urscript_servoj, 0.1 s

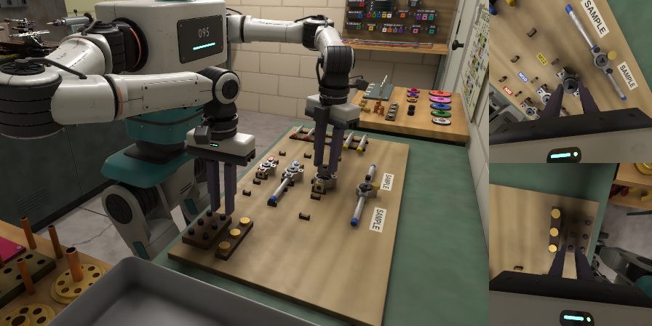R joints 85 64 -94 132 -97 85 -23, 331 -243 64, 0 0 -100, -100 -2 0, 23. L joints 89 14 -94 83 -90 86 -48, 480 23 77, 0 0 -100, 89 -46 0, 37. Torso joints 360. Base. Camera 656 -789 483, -40 80 -45, 89 45 0
servoj([1.4783, 1.1244, -1.6329, 2.3072, -1.6991, 1.4919, -0.4006]) # right
rq_move(210) # right
servoj([1.5527, 0.2396, -1.6369, 1.4463, -1.5761, 1.5017, -0.8419]) # left
rq_move(181) # left
set_torso([0.360])
set_base([0.000, 0.000, 0.0000])

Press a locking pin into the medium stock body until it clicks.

servoj([1.4664, 1.1230, -1.6390, 2.3040, -1.7139, 1.4828, -0.4008]) # right
servoj([1.5481, 0.2419, -1.6401, 1.4489, -1.5803, 1.4975, -0.8410]) # left
rq_move(200) # left
set_base([0.000, 0.000, 0.0001])
